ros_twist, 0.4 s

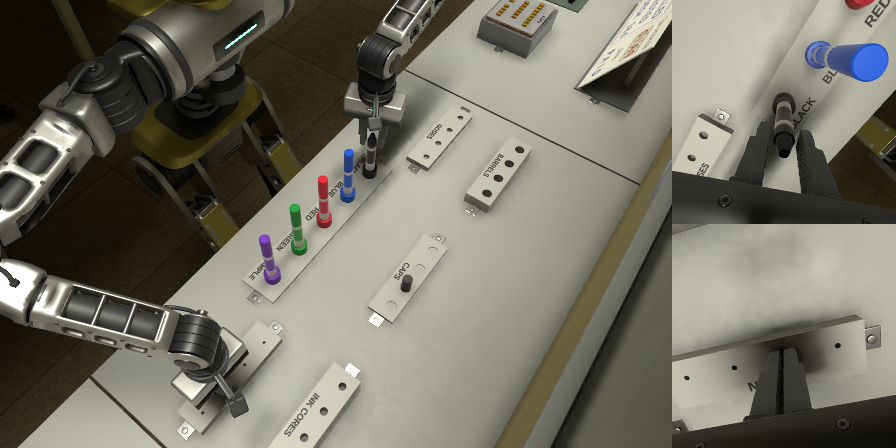R 370 -398 34, 0 0 -100, -1 -100 0, 3. L 296 139 116, 0 0 -100, -94 -33 0, 26. Base. Camera 667 -479 906, -33 43 -84, 80 60 0

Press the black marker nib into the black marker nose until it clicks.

right_twist: {linear: {x: 0.000, y: 0.000, z: 0.000}, angular: {x: 0.00, y: 0.00, z: 0.00}}
right_gripper: {position: 0.000}
left_twist: {linear: {x: 0.000, y: 0.000, z: 0.000}, angular: {x: -0.02, y: -0.01, z: 1.76}}
left_gripper: {position: 0.026}
cmd_vel: {linear: {x: 0.000, y: 0.000}, angular: {z: 0.000}}
